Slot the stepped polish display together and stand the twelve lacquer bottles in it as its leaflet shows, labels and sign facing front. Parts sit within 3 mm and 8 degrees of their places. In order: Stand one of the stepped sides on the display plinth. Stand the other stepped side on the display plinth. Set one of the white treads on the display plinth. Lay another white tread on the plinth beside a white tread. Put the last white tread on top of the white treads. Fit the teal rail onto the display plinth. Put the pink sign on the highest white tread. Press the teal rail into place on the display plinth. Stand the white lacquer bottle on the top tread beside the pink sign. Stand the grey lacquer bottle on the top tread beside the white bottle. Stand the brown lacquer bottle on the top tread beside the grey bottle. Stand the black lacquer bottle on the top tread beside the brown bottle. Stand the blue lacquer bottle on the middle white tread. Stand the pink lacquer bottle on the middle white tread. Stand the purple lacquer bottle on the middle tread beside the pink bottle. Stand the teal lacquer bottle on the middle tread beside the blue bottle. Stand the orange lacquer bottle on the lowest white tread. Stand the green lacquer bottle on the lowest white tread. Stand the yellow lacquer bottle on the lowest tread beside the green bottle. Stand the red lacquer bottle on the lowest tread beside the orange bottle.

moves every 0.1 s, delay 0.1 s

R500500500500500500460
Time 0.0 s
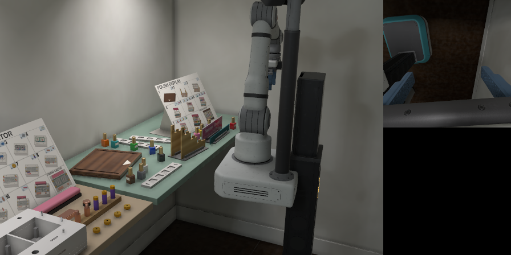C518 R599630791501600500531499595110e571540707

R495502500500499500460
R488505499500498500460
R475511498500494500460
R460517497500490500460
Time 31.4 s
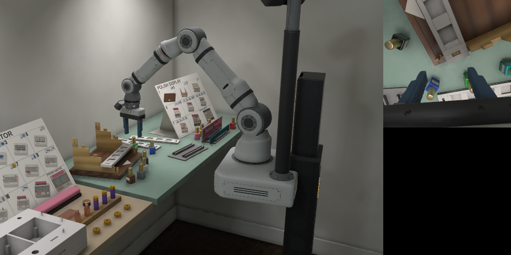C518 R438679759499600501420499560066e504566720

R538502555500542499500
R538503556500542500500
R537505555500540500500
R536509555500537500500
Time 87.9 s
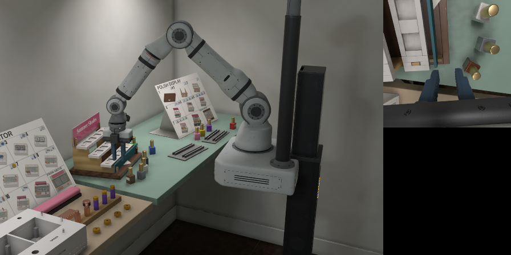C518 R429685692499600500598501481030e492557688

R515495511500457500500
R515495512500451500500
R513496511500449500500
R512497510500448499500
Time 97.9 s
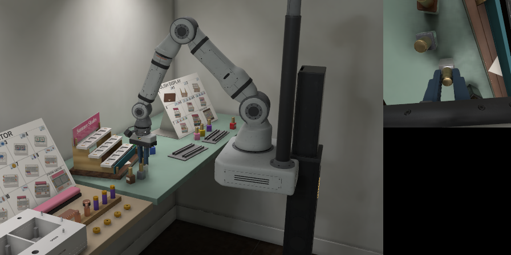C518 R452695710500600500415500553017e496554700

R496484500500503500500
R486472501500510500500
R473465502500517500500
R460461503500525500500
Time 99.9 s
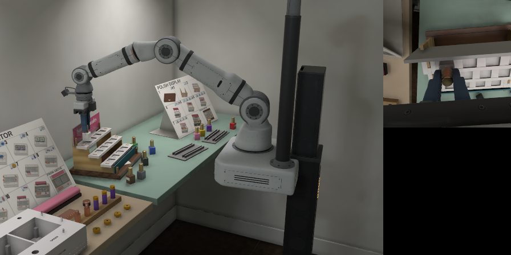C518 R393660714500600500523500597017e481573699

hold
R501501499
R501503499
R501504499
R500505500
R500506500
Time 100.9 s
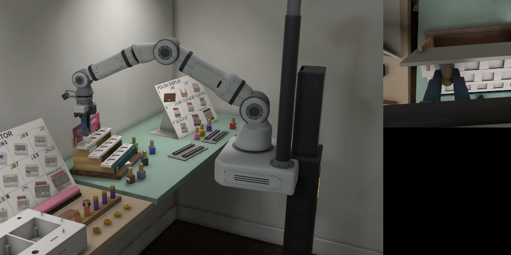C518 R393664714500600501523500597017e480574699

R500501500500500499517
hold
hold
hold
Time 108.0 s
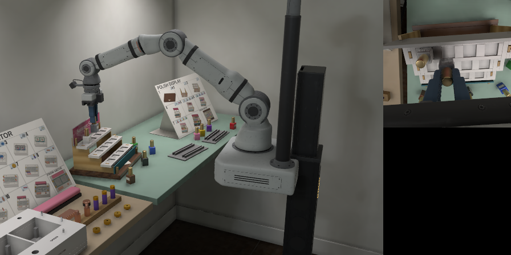C518 R398655725501600500524500597017e484569704

R499510500
hold
hold
hold
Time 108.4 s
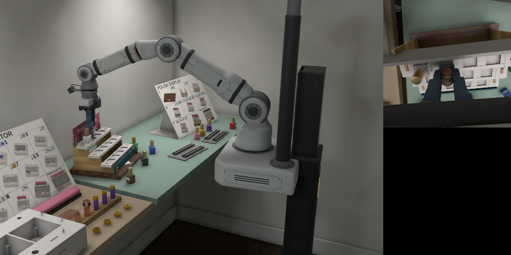C518 R396660726500600500526500597017e482573705

hold
R501501499
R501503499
R501504500
R500504500
R500506500
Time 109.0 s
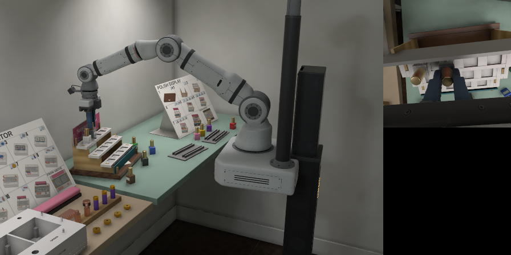C518 R396661726500600500526500597017e482573705

R500508500
R500506500
hold
hold
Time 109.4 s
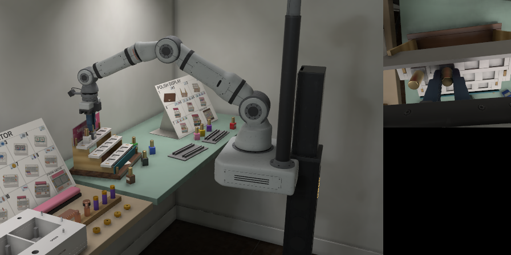C518 R396664726500600500526500597017e481574705

R501500500500500500517
hold
hold
R500500500
hold
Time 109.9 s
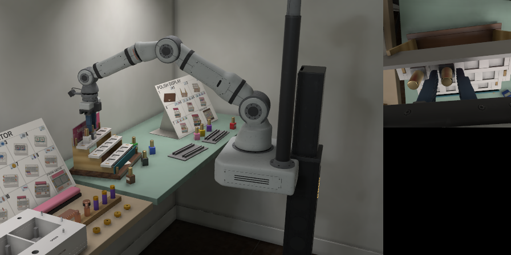C518 R396664726500600501526500597034e481574705

hold
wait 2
R500492500
R501483499500501500500
R505474495500507500500
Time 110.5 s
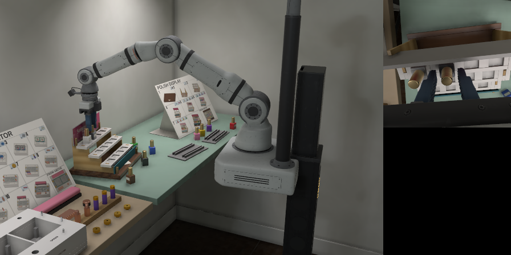C518 R396662726500600500526500597034e481573705

R512471489500514500500
R524480478500525500500
R534494469500535500500
R540507463500544500500
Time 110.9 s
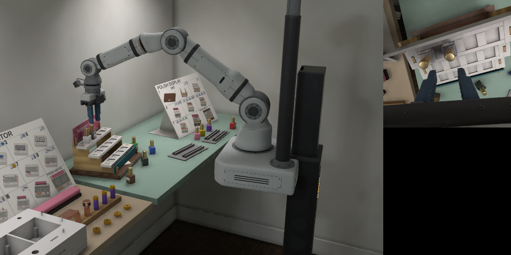C518 R402653720500600500549500587034e487565702

R540514463500550500500
R539518464500552499500
R538520465499553499500
R537522466500553500500
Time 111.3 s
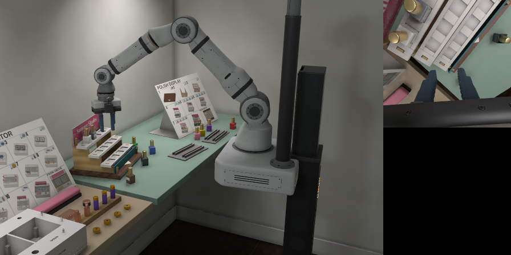C518 R418659705500600501593500537034e496553695

R537524467500553500500
R536528466500552500500
R536533467500551500500
R531538472500544500500
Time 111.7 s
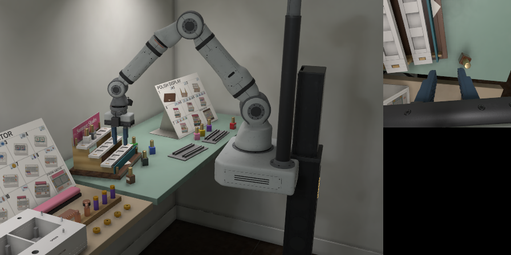C518 R433670692499600500594501465034e501548689

R524539478500535500500
R513534488499520499500
R505524495499508500500
R502512499
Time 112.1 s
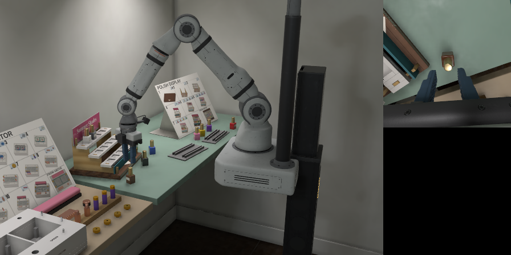C518 R441684684500600500572500431034e498551684

R501504500500500500500
hold
hold
hold
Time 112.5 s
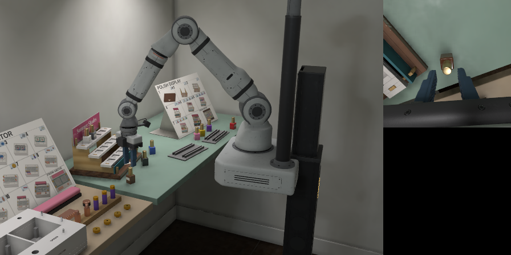C518 R441686684500600500572500430034e496553684

R500503500
R500508500
R500515500
R500519500500499500500
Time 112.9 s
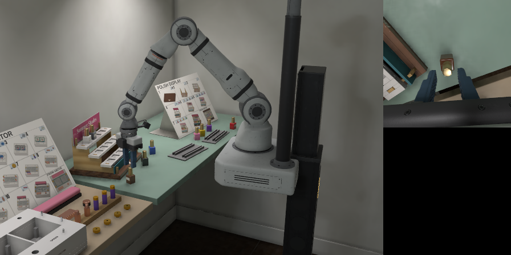C518 R441689684500600500572500431034e496553684

R500518500
R500512500
R500506500
hold
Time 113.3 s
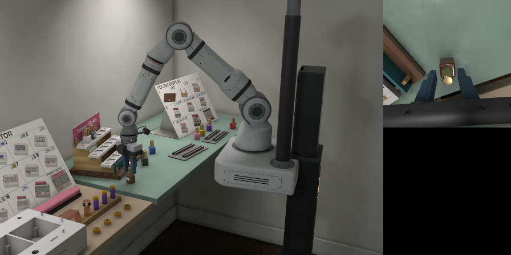C518 R441695684500600500573500431034e492557684

hold
R500499500500500500479
hold
hold
hold
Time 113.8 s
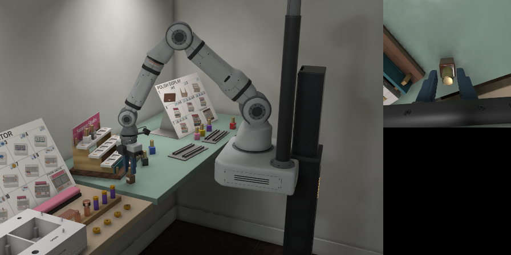C518 R441695684500600500573500431027e491558684

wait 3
R501500500500500500494
hold
hold
R500500500
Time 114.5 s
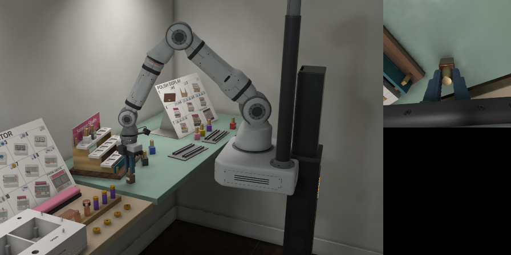C518 R441695684500600500573500431017e491558684

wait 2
R500493501500498500500
R499484504500495500500
R497473516500487500500
R495467529500477500500
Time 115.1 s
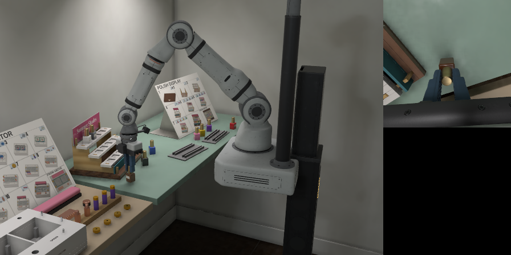C518 R441692684500600500575500433017e493556685

R492465544500465500500
R489466552500457500500
R486469555500451500500
R482471554500448500500
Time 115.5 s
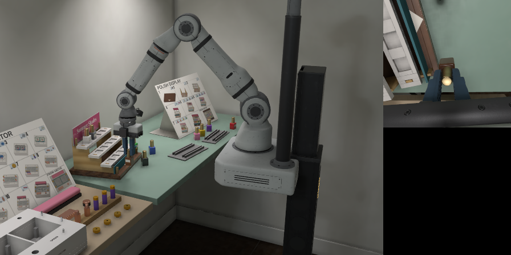C518 R438679700500600500596500471017e499550693

R477473549500447500500
R470473545500447500500
R462473539500447500500
R455472535501448501500
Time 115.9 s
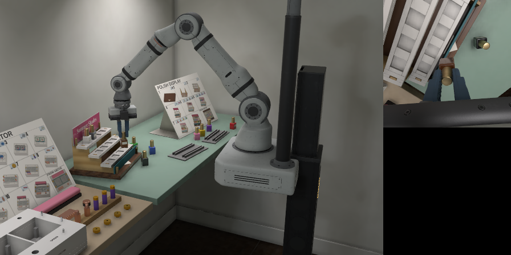C518 R429667720500600500591500542017e500551702

R449474530500451501500
R448477527500456501500
R453487522500466500500
R462497518501476501500
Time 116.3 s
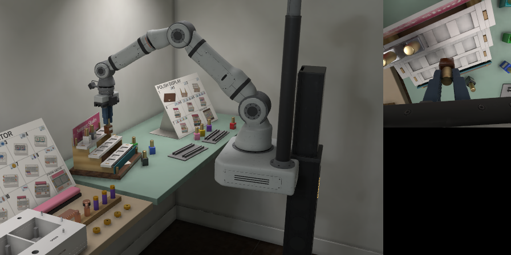C518 R410657733500600500545500589017e492561708

R477508511501488501500
R490513505500496501500
R498510501
hold
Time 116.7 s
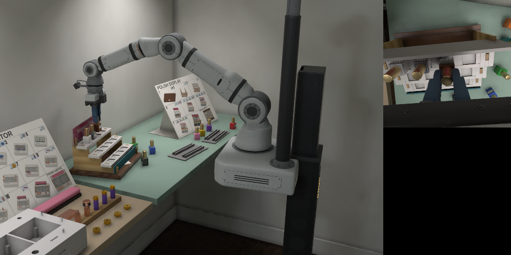C518 R399659738500600501524499597017e484572711

hold
hold
hold
R499501499
R499503499
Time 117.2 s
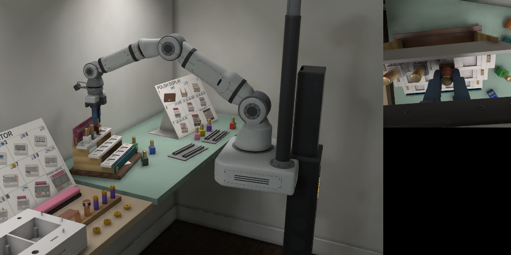C518 R399660738500600500524500597017e484572711

R500504499
R500505499
R500507500
R500508500
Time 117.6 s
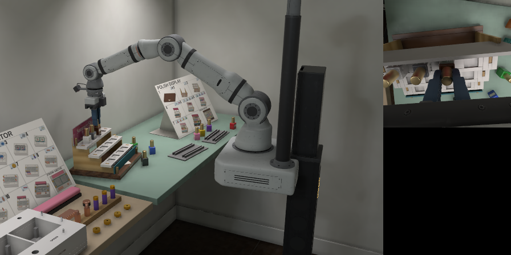C518 R399662738500600500524500597017e483573711

R500506500
hold
hold
R501501500500500500517
hold
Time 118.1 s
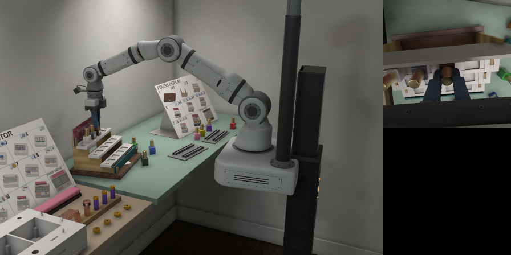C518 R399664738500600500525500597017e483574711

hold
hold
R500499500
hold
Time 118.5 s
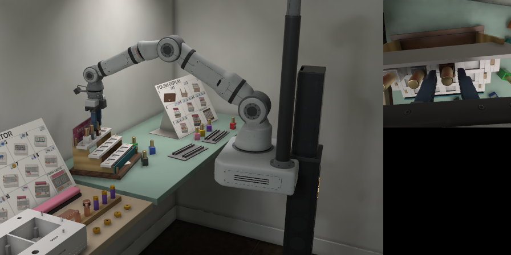C518 R399664738500600500525500597034e483574711

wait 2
R500492500
R501484500500498500500
R508478499500493500500
R518480498500485500500
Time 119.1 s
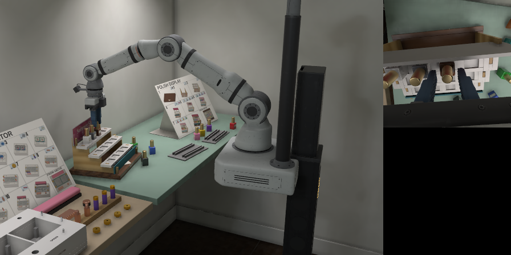C518 R399661738500600500524500597034e484573711

R532490496500472500500
R542501494500461500500
R547510493500453500500
R545514494500449500500
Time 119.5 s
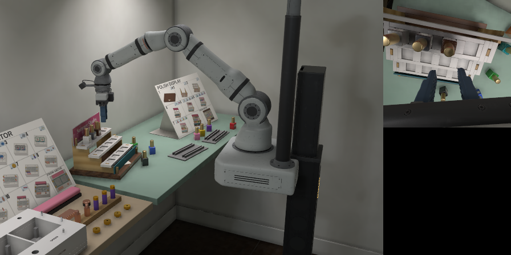C518 R410657737499600500489500599034e492561709

R542517494500447500500
R540517494500447499500
R540518495500447499500
R540519495500447500500
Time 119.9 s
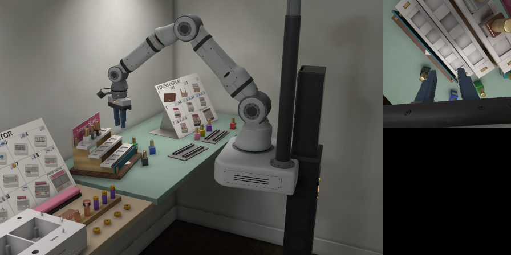C518 R427663734499600500426499567034e501552708

R540524495500447500500
R539528494500448500500
R535533495500453500500
R528536496500461500500
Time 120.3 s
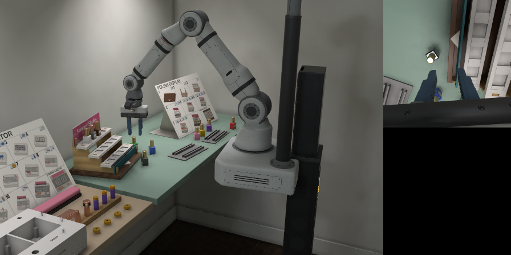C518 R443673732500600500400500501034e505548708

R517532498500476500500
R508523499
R502512500
hold
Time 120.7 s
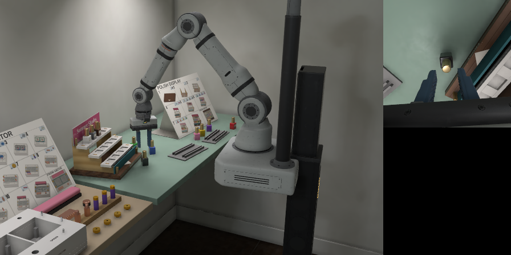C518 R451685731499600500407500464034e503551710

hold
hold
R500504500
R500509500
R500515500
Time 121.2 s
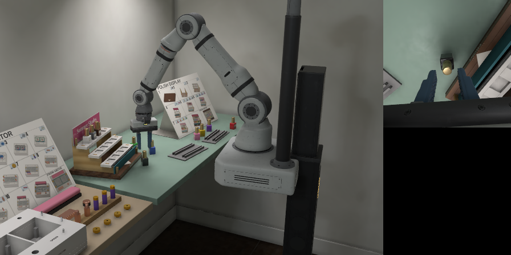C518 R451687731499600500406500465034e502552710

R499519500
R500517500
R500512500
R500505500
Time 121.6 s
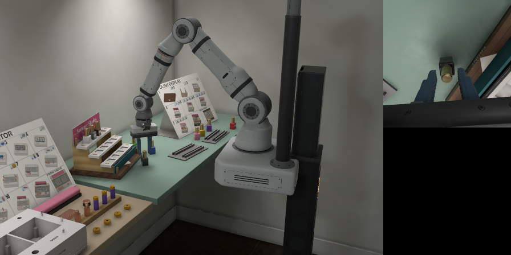C518 R451694731500600500406500465034e498556712

hold
R500500500
R500500500500500500479
hold
hold
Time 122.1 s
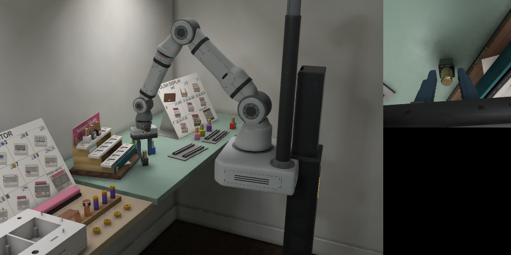C518 R451695731500600500406500465034e497557712

hold
hold
hold
hold
R500500500500500500494
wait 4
R500493500500502500500
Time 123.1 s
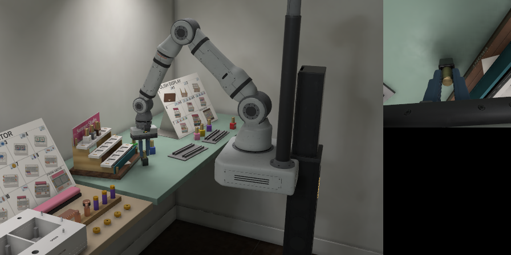C518 R451695731500600500406500465017e497557712

R498484500500505500500
R492472503500516500500
R485464506500527500500
R475461510500539500500
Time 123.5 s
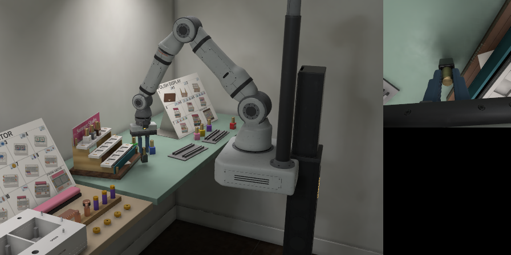C518 R450689731500600500404500473017e500554711

R469463512500546500500
R465467514500550499500
R465471514500551499500
R465475514500552500500
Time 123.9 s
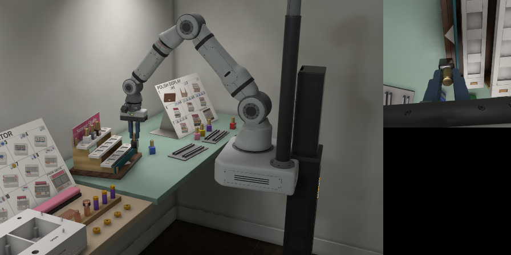C518 R439674736500600500405500533017e502552710

R464476514501552500500
R463476515501552500500
R461477515501551500500
R459478517500550501500
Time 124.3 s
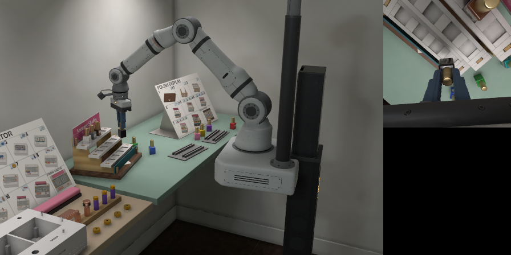C518 R424664742500600501451500587017e497557712

R457479517500547501500
R460487516500537500500
R467496513500526500500
R480507508500514500500
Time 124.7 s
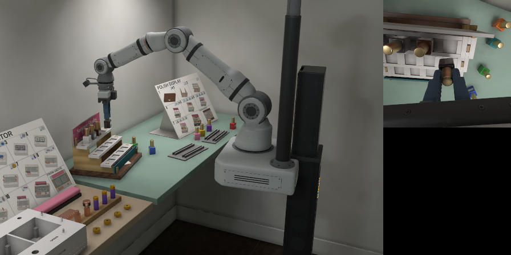C518 R408656748501600500512499599017e489567715

R491511504
R498509500
hold
hold
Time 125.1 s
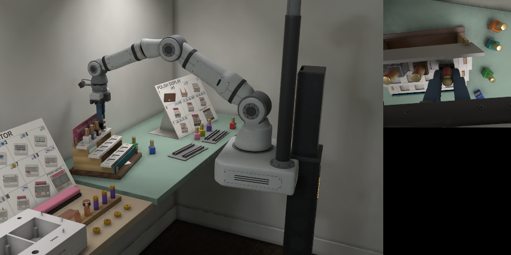C518 R402660751501600500524500597017e485574717

hold
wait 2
R500502501
R500503501
R500505501
